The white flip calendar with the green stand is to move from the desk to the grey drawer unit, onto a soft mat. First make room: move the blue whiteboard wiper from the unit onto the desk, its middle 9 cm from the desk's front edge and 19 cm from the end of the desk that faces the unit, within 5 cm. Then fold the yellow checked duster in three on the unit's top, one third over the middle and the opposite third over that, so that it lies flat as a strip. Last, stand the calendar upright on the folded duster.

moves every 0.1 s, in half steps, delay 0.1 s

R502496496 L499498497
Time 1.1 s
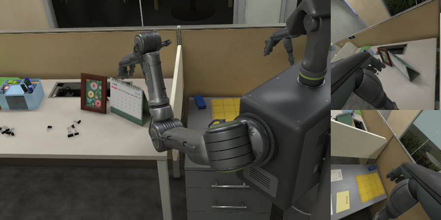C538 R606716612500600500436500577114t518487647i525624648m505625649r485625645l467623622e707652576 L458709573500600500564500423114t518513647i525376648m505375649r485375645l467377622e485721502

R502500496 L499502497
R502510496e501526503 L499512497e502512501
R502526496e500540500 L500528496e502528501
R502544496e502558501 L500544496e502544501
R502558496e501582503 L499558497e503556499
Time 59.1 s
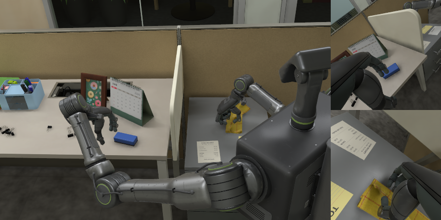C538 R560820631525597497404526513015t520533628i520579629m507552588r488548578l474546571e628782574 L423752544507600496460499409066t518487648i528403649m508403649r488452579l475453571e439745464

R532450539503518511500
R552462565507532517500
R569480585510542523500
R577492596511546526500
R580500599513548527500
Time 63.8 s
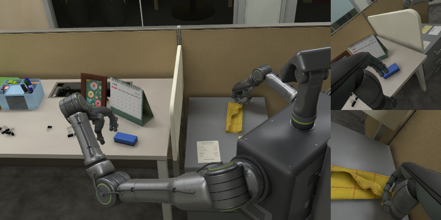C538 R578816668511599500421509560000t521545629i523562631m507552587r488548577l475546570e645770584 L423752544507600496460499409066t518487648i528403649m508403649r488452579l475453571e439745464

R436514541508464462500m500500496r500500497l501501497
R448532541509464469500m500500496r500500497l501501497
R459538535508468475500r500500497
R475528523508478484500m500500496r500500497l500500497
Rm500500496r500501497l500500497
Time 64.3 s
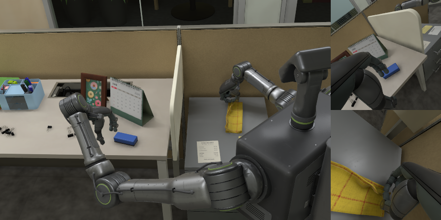C538 R568820676533594510413527542000t521546628i523562630m507552581r489548572l475547565e619763591 L423752544507600496460499409066t518487648i528403649m508403649r488452579l475453571e439745464

R496504503r499501497
Rm500500497r499501497l500501498
Rm500501497r499501497l500501498
R501500498500500500500
R501498498m500502498r500502498l500501499
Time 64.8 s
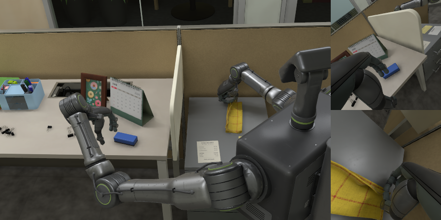C538 R567821677535593513412528539000t521546628i523562630m507552576r488549568l474548561e616762592 L423752543507600496460499409066t518487648i528403649m508403649r488452579l475453571e439745464

hold
Rt501508496i501492495m500500501r500501500
Rt500500498i499502497m500499506r500499502l501499504
Rt500490500i497513499m500498512r500498506l501498509
Rt500486502i497516500m500500509r500498510l501498508
Rt500487503i498515501m500500503
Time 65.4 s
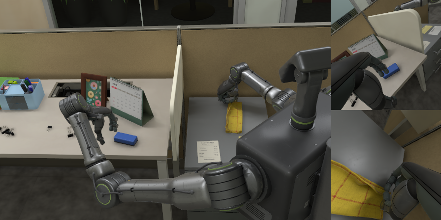C538 R567821677535593513412528539000t520545627i523565628m507552580r488550569l474548564e616762592 L423752544507600496460499409066t518487648i528403649m508403649r488452579l475453571e439745464

Rt500494500i499507500m500500503r500499505l500500502
Rm500499504r500500502l500500502
Rr500500502
Rr500500501
R501496498
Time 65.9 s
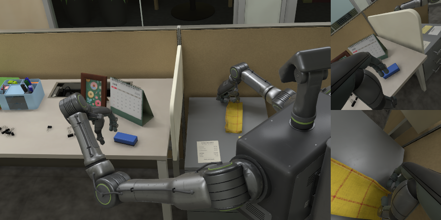C538 R567821677535593513412528539015t520533628i520580629m507551588r488548578l474547571e616762592 L423752544507600496460499409066t518487648i528403649m508403649r488452579l475453571e439745464

hold
R501494498
R499482497
R496462495500498500500
R491440486502492505500
R488420471503482511500
R486410452505472516500
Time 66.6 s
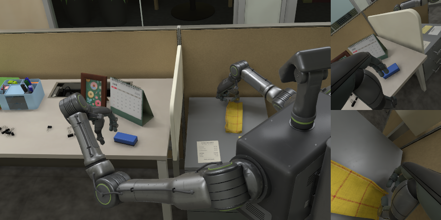C538 R566817677534593513412527538015t520533628i520580629m507551589r488548579l474547571e617762592 L423752544507600496460499409066t518487648i528403649m508403649r488452579l475453571e439745464

R485408438505464521500
R485418436505462521500
R487432442504466518500
R492452455502474514500
R494472472
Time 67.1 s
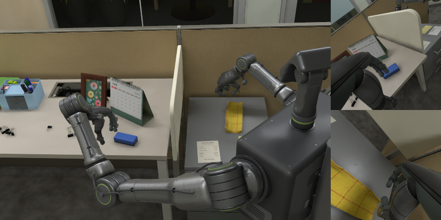C538 R562800667518595523403514518015t520533628i520580629m507551589r488548579l474547571e629765590 L423752543507600496460499409066t518487648i528403649m508403649r488452579l475453571e439745464

hold
hold
R501496498
hold
hold
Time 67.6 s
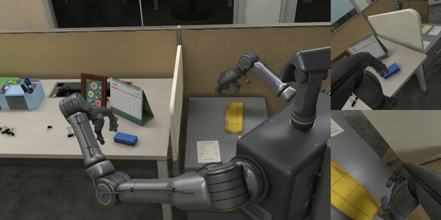C538 R561797664513596524401511512015t520533628i520580629m507551589r488548579l474547571e632765590 L423752544507600496460499409066t518487648i528403649m508403649r488452579l475453571e439745464

hold
hold
R500496500
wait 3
Ri500500501
Rt500497505i499504507m500500504r500500501
Rt500485515i497518517m499502522r500497513l501498506
Rt500469520i500533518m498526549r498508544l501500530
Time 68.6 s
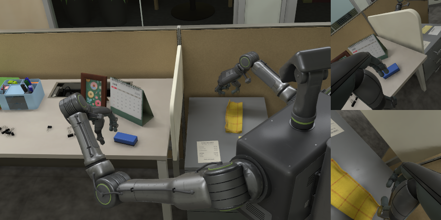C538 R561797664513596524401511512016t520532629i520581632m507551589r488548579l474547571e632765590 L423752544507600496460499409066t518487648i528403649m508403649r488452579l475453571e439745464

Rt501464514i503538510m497564554r496553564l497527554
Rt500472505i503523502m498562536r495575551l491569547
Rt498485499i504507500m500542511r498562522l491574521
Rt497493499i504503500m500520500r502526501l495546498
Rt498496499m500511500r501513498l500517493
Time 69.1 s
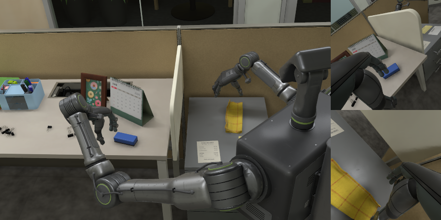C538 R561797664513596524401511512109t520491648i522622649m504614649r484613647l468605630e632765590 L423752544507600496460499409066t518487648i528403649m508403649r488452579l475453571e439745464

Rl500507497
Rr500507499
R498490495502498501500t500503501i500497501m500497500r500498499l500501500
R486466484503492504500t500506501i500494500m500493500r500493500l500497502
R470434471504484509500t500509501i500491500m500490500r500490500l500494503
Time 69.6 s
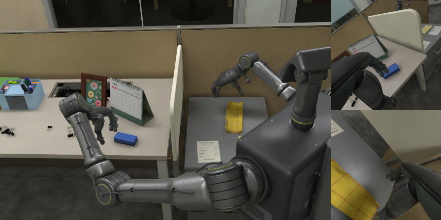C538 R561797664513596524401511512114t518488647i525622649m504624649r485624645l467622623e632765590 L423752544507600496460499409066t518487648i528403649m508403649r488452579l475453571e439745464

R451400459505476512500t500510500i500490499m500489500r500489500l500492504
R440376451506470514500t499511500i500491500m500489500r500489500l500492504
R432360445507466517500t499511500i500490500m500489500r500489500l500493503
R429354441506464519500t500511500i500490500m500489500r500489500l500491503
R428352438506462519500t500506500i500498500m501500500r500495500l500492502
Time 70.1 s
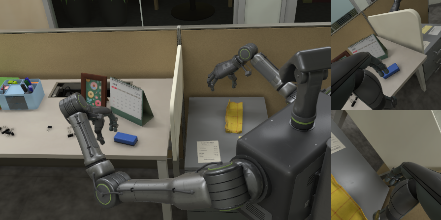C538 R552778657501596529400502496086t518503648i525607649m505607649r485608645l467611628e631761593 L423752544507600496460499409066t518487648i528403649m508403649r488452579l475453571e439745464

R428350438506462519500t500504500i500499500m500499500r500495500l500493501
R425350439508462520500t500499500i500498500m500498500r500499500l500500499
R422352442506462519500t500502500i500496500m500495500r500497500l500498500
R412356444504462518500t500503500i500495500m500495500l500499500
R402364445501462516500t500504500i500497500
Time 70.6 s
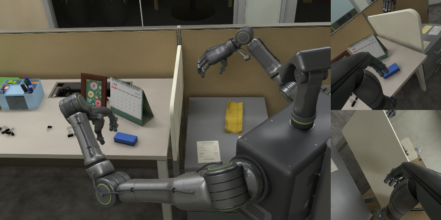C538 R536748645481593532405490470074t518509648i525600649m505601649r485600645l467603630e623750600 L423752544507600496460499409066t518487648i528403649m508403649r488452579l475453571e439745464

R389374450498464513500
R375388454495466509500t500499500
R360406462491468504500t500501500i500499500m500499500
R346428466489470499500t500506500i500496500m500498500
R337450468494474495500t500499500i501500500m500499500l500501500
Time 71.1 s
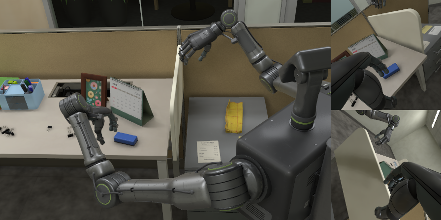C538 R512724635466591523417482448068t518512648i525597649m505598649r485599645l467601630e599734603 L423752544507600496460499409066t518487648i528403649m508403649r488452579l475453571e439745464

R330472467501478494500t500500499i500501500l501500500
R329492462513480493500t500498500l500499500
R330508458522484493500l500499500
R331522452532486494500
R337532450539490495500
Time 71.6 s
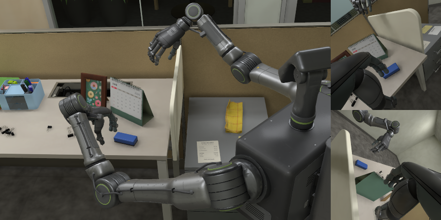C538 R478719628467593518426487434066t518514648i525597649m505597649r485599645l467600630e567714594 L423752543507600496460499409066t518487648i528403649m508403649r488452579l475453571e439745464

R348540451544492498500
R365542456544494498500
R391538462538494499500
R422528471531496500500
R456518484
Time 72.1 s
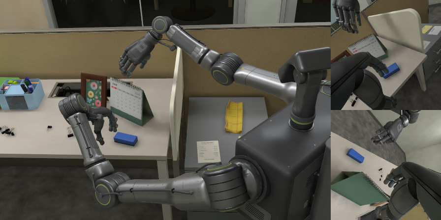C538 R448726619468586539430507429066t518514648i525597649m505597649r485599645l467600630e546704577 L423752543507600496460499409066t518487648i528403649m508403649r488452579l475453571e439745464

hold
R498502499
hold
hold
hold
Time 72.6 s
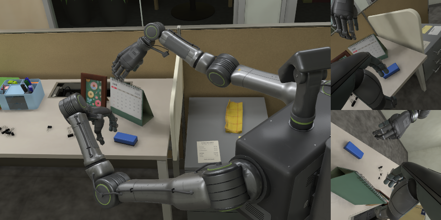C538 R442728618468583546431513429066t518514648i525597649m505597649r485599645l467600630e543703573 L423752543507600496460499409066t518487648i528403649m508403649r488452579l475453571e439746464

hold
hold
R508498497
R510498498
hold
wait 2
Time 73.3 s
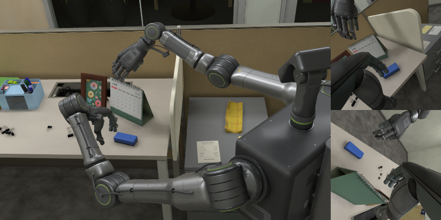C538 R442728618468583546431512429066t518514648i525597649m505597649r485599645l467600630e543704573 L423752543507600496460499409066t518487648i528403649m508403649r488452579l475453571e439745464

hold
R500520500t500503500i500497500m500496500r500496500l500497500
R496542503t500505500i500495500m500495500r500495500l500496500
R496562503m500495500r500495500l500496500
R496570503t500504500i500495500m500495500r500495500l500496500
R500572500t500504500i500495500m500496500r500495500l500496500
